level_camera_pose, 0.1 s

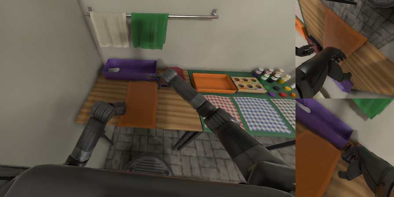R 78 537 531, -9 99 9, 1 -9 100, 52, tips 15 13 124, 21 80 125, 4 80 125, -13 80 122, -28 83 109. L -199 533 331, -54 58 62, -81 -56 -17, 52, tips 15 -13 124, 21 -80 125, 4 -80 125, -13 -80 121, -28 -83 110. Base. Head 5 52. Camera 1419, 0 80 60, 100 0 0
R520634383491599509501491600052t500500500i500500500m500500500r500500500l500500500 L450633333446558562419444483052t500500500i500500500m500500500r500500500l500500500 B500500500 E500500

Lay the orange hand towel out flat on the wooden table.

R519636380491600501501499600052t500501500i500499500m500499500 L450633333446558562419443483052i500501500m500501500l500501500
